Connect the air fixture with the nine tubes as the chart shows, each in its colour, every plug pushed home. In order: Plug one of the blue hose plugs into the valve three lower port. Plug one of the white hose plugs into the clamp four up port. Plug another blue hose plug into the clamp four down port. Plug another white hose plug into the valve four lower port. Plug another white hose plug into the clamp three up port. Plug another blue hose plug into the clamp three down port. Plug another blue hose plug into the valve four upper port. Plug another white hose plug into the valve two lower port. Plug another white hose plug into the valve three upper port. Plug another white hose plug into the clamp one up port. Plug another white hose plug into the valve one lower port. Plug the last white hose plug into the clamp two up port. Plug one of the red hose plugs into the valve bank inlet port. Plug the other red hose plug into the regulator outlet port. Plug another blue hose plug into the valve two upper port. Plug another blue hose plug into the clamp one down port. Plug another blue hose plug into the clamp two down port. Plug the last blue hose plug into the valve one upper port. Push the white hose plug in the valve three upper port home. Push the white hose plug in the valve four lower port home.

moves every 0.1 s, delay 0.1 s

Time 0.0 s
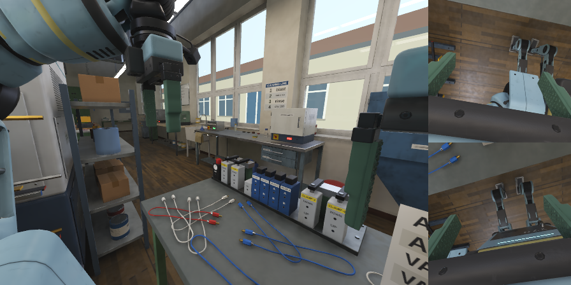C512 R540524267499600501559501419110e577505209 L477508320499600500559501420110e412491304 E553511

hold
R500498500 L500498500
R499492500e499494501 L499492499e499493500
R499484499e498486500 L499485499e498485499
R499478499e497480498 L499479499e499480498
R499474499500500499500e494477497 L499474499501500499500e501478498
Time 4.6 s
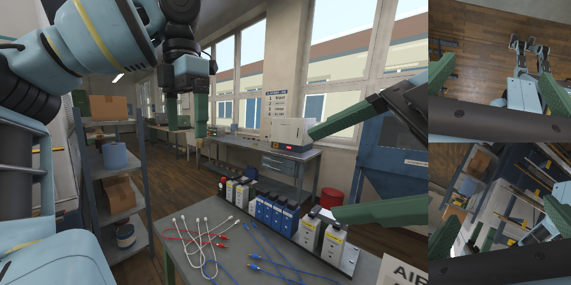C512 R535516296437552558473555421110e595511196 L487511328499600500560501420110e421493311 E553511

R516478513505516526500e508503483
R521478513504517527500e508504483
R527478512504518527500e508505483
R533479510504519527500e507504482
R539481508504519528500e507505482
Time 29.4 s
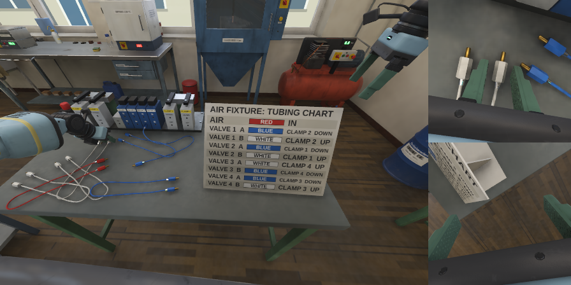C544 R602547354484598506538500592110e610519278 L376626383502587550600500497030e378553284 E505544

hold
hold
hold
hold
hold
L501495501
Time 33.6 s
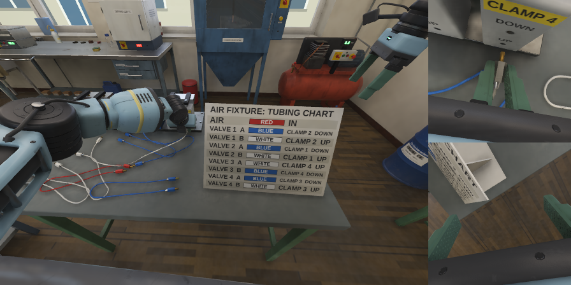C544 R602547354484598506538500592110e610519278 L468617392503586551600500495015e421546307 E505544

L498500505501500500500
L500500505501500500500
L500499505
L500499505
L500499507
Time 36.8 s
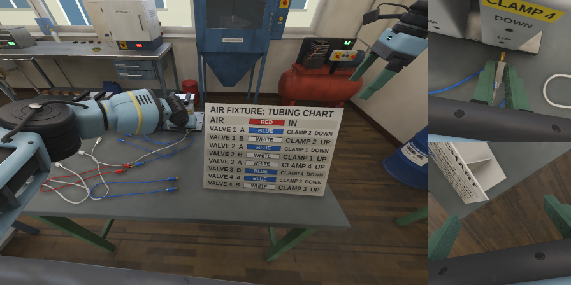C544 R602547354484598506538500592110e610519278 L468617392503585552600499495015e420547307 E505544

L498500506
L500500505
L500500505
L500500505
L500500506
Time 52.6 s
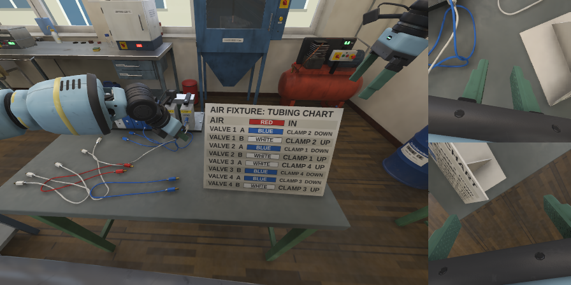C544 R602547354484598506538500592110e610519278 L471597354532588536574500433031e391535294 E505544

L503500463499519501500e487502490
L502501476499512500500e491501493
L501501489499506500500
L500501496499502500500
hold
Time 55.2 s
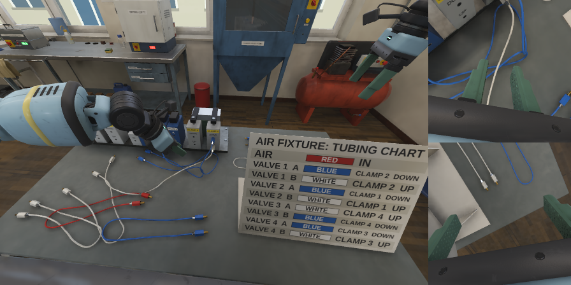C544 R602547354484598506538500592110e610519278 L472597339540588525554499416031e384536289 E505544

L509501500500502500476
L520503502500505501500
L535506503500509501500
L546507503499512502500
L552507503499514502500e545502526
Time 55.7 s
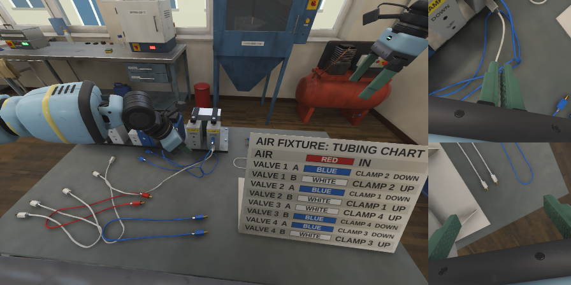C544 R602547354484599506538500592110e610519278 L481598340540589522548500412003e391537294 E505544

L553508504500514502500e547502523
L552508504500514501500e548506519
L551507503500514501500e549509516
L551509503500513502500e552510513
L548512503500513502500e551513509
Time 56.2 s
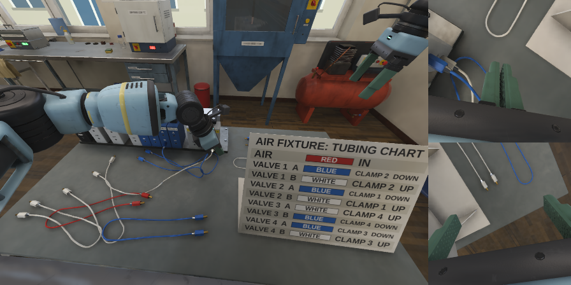C544 R602547354484598506538500592110e610519278 L509602342542590510523500403003e417540306 E505544

L538517503500511501500e541515504
L524525501500507500500e528518502
L511528501500504500500
L502525501
L499519501
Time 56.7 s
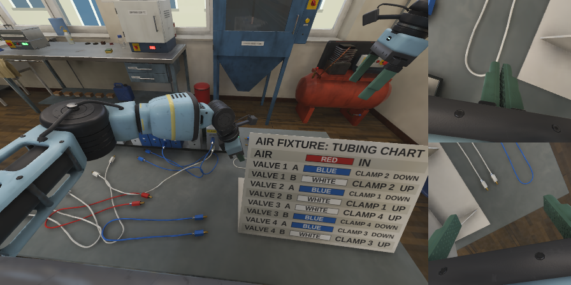C544 R602547354484599506538500592110e610519278 L527614343540591502505499400003e437549309 E505544

L500513500
L500506500
hold
hold
L501501501500502500500
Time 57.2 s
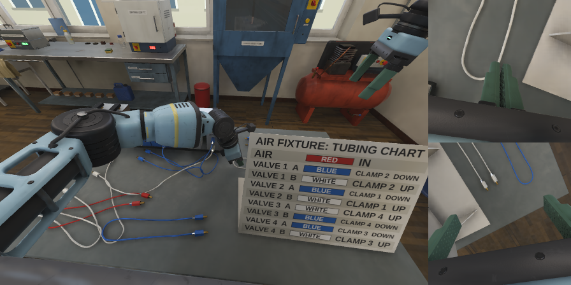C544 R602547354484598506538500592110e610519278 L527620343541591502505500400003e438552308 E505544

L502502502500505500521
L503503502500507500500
L504503502500507500500
hold
L500501500
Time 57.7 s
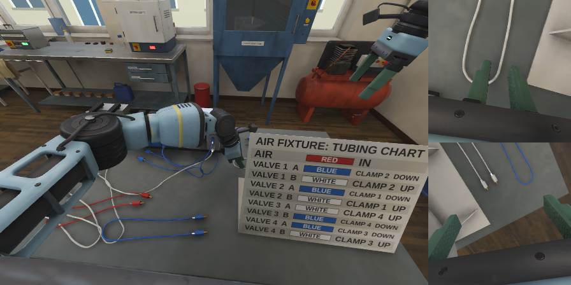C544 R602547354484598506538500592110e610519278 L528621344541591498495500400024e440554308 E505544

L500505500
L500510500
L500513500
L500512500
L500511500e502503499
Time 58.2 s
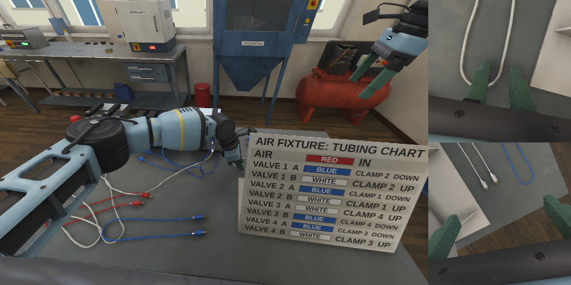C544 R602547354484598506538500592110e610519278 L528625344541591498495500400024e441557308 E505544

L500509500
hold
L500506500500500500476
hold
hold
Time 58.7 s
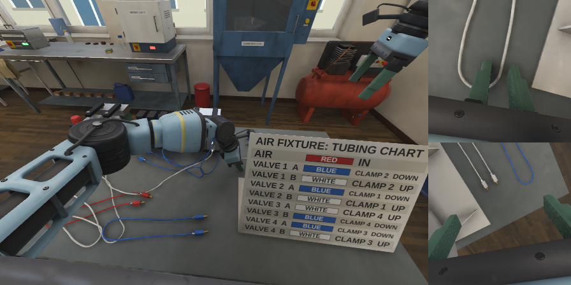C544 R602547354484598506538500592110e610519278 L528627344541591498495500400015e442558308 E505544

hold
hold
hold
L499499500
L498490499
L495475497
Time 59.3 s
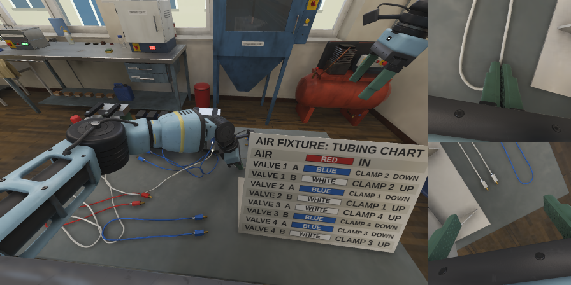C544 R602547354484598506538500592110e610519278 L528626344541591498495500400002e441557308 E505544

L491464495
L487463494500499500500e479475501
L482465494500498500500e476475500
L477469494499497499500e470479498
L472473494499496499500
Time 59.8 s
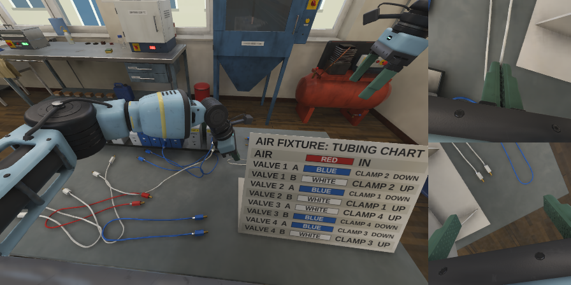C544 R602547354484598506538500592110e610519278 L521608341541591500498501400002e431547309 E505544

L468480495500495499500
L465484497500495499500
L462492499499495499500
L460497501499496499500e464497488
L459500502500495500500
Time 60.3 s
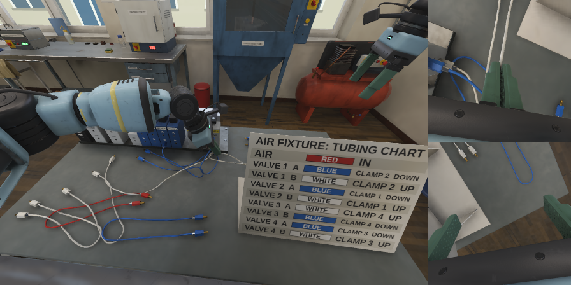C544 R602547354484598506538500592110e610519278 L502599339543590503507500400002e411540305 E505544

L459501502500495500500
L460504501500495500500
L461508502500496500500
L464516502500496500500e476506485
L468522502500497500500e479507486
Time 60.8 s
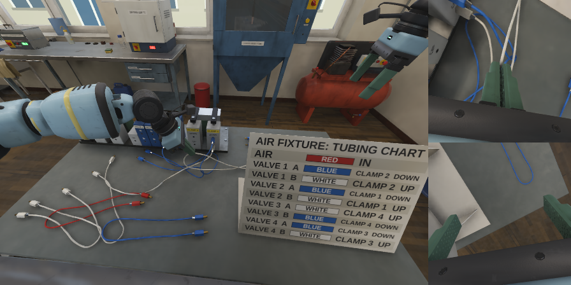C544 R602547354484598506538500592110e610519278 L480601340543590507516500401002e393542296 E505544

L470526503500497500500e482510487
L471530503499497500500e486513489
L472529503500497500500
L474527503
L480520502500498500500
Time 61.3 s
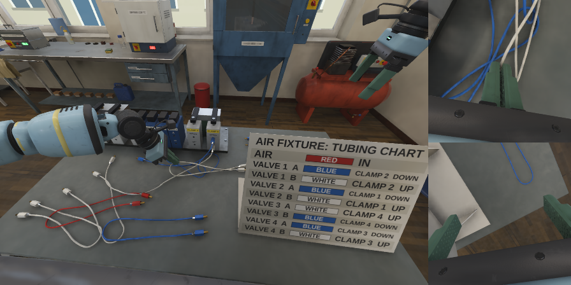C544 R602547354484598506538500592110e610519278 L464617341543590509521500402002e384548289 E505544

L488512501500498500524
L494506501
L499502500
hold
hold
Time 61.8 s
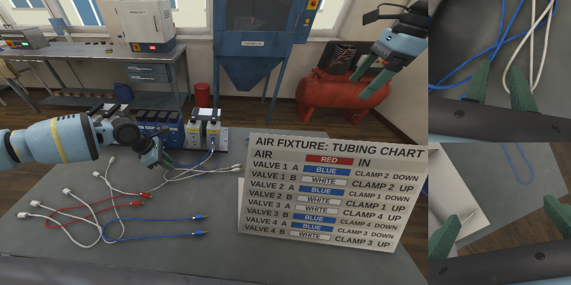C544 R602547354484598506538500592110e610519278 L459621342543590510523500403026e381550287 E505544

L500500500
L500499500500500500505
L500490500
L500481500
L500474500
L500472500e497486498
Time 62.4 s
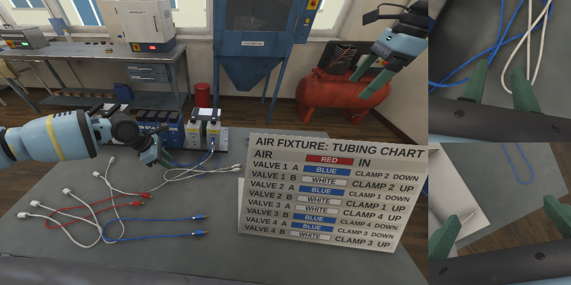C544 R602547354484598506538500592110e610519278 L459617342543590510523500403031e380549286 E505544

L500476500
L500483500
L500491500
hold
hold
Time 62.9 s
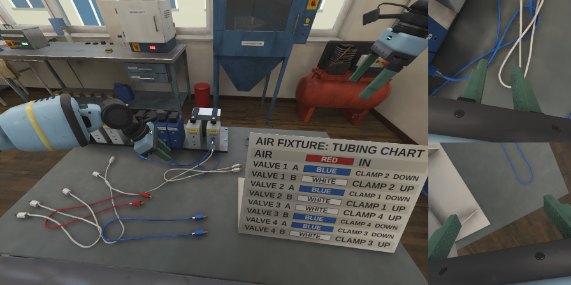C544 R602547354484598506538500592110e610519278 L459606342543590510523500403031e379544285 E505544

hold
L508496501500500500475
L518492501
L534493502500500501500
L549497503499499502500e534494527
L556499504e542493529
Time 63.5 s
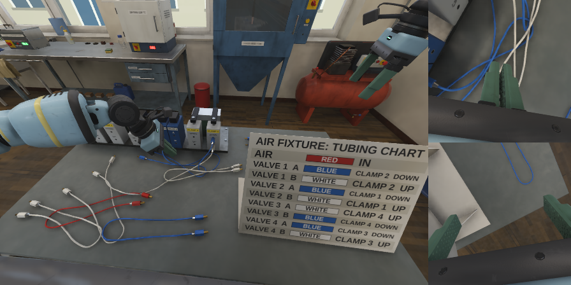C544 R602547354484598506538500592110e610519278 L467604342542590510523500403003e384543290 E505544

L557499504500499501500e545495527
L557499504500499501500e547497524
L557501503500499501500e549499521
L557500503500499501500e552499518
L555504503500499502500e553502514
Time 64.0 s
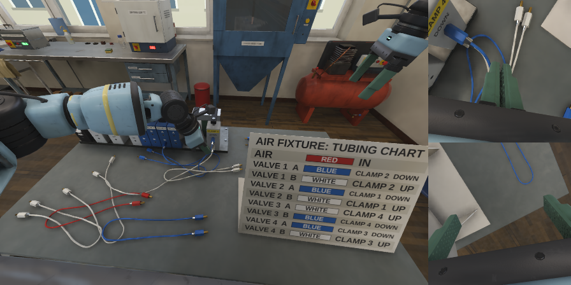C544 R602547354484599506538500592110e610519278 L498604345540591510525500403003e410541304 E505544

L551511503e551507510
L546518503500499501500e547511506
L534528502e538516503
L522533502e526519501
L510526501500500500500
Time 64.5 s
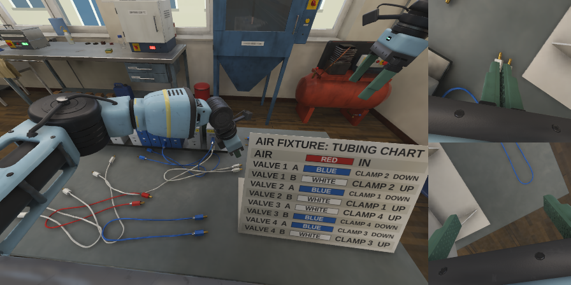C544 R602547354484598506538500592110e610519278 L524612346536593510526500404003e436545309 E505544

L501516500
L499505501
hold
hold
L500500500500500500528
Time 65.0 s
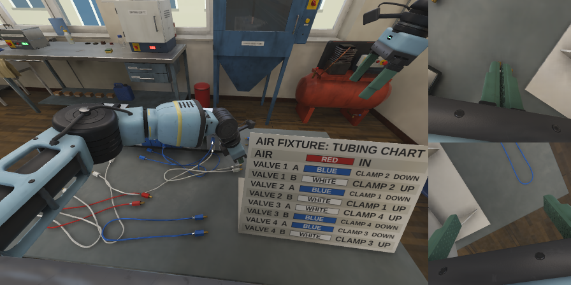C544 R602547354484598506538500592110e610519278 L527619346536593510526500404003e440550309 E505544

hold
hold
hold
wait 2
L499501500
L496504500500499500500
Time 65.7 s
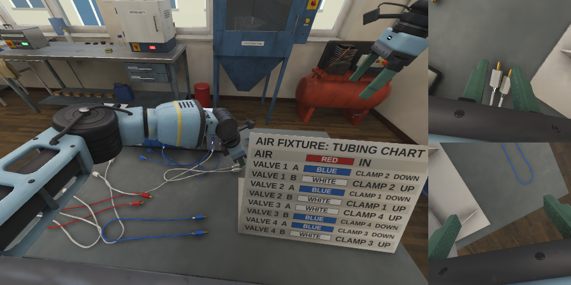C544 R602547354484598506538500592110e610519278 L527619346536593510526500404031e440550309 E505544

L494508499
L494510499500499500500
L495510499500499500500
L497508500
L499505500500500500516
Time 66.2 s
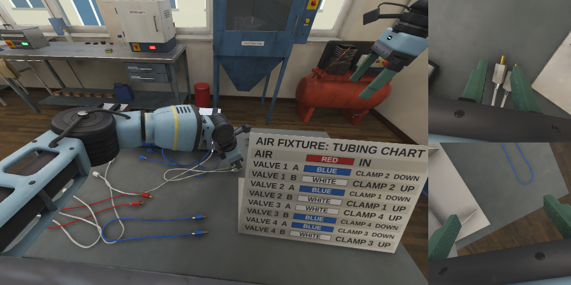C544 R602547354484598506538500592110e610519278 L524623346536593510528500404031e437552308 E505544

L499506500
hold
hold
L500506497500500501517
hold
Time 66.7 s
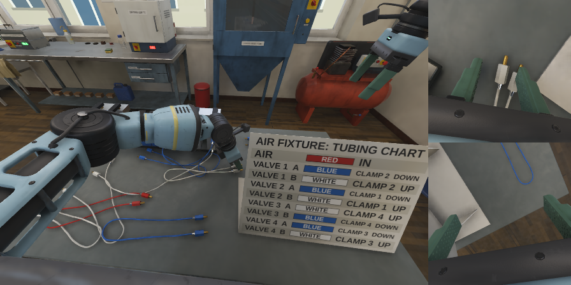C544 R602547354484598506538500592110e610519278 L524623347537592511528500404046e437552308 E505544

hold
hold
L500507500500500501513
hold
hold
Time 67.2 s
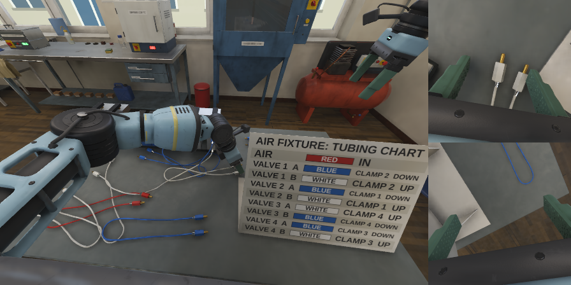C544 R602547354484598506538500592110e610519278 L524623346537593509528499404076e437552309 E505544

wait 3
L501504501
L501499501
L500494501501500501460
L500490499501500500460
L500491498501500500465
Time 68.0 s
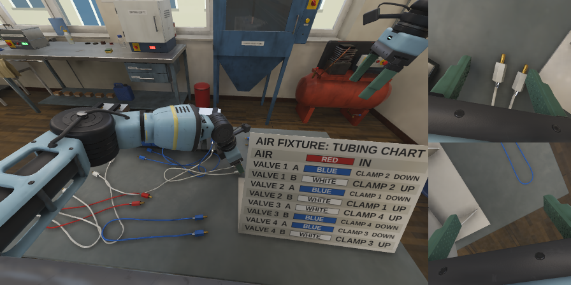C544 R602547354484598506538500592110e610519278 L524622346536593510528499404066e437551308 E505544

L500495498
hold
hold
hold
L501504499
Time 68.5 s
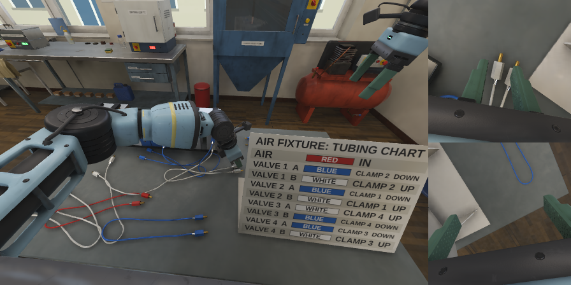C544 R602547354484598506538500592110e610519278 L524620345536593510528500404031e436550308 E505544

L502508499
L502510499e502503499
L501509499e501502499
L501506500e501502499
L500505500500500500511e501502500
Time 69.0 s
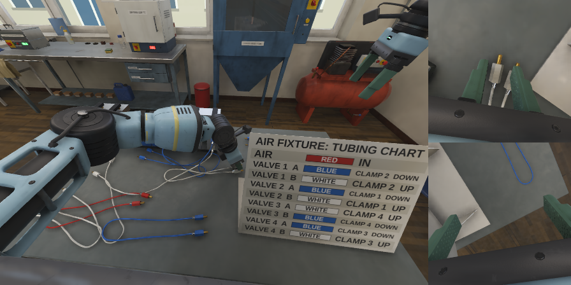C544 R602547354484598506538500592110e610519278 L525623345536593511528500404031e437552309 E505544

hold
hold
hold
L501505497500500500513
hold
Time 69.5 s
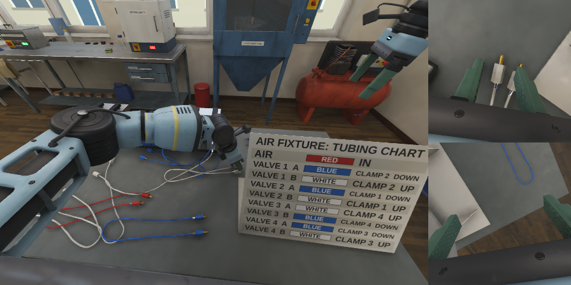C544 R602547354484598506538500592110e610519278 L524623346537592511528500404048e437551309 E505544

hold
hold
L501505497499500501510
hold
hold
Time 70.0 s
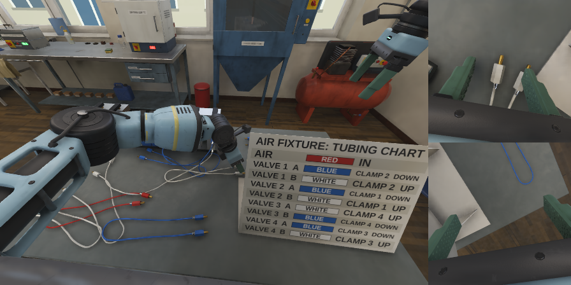C544 R602547354484598506538500592110e610519278 L525623345537592510529499404062e437551309 E505544

hold
hold
L500500498
L500494498500501500469
L499491501
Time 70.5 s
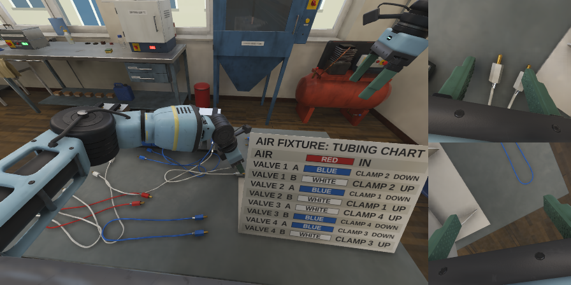C544 R602547354484598506538500592110e610519278 L525623345536593510528499404063e437551308 E505544

L497491502
hold
L499499501
hold
hold
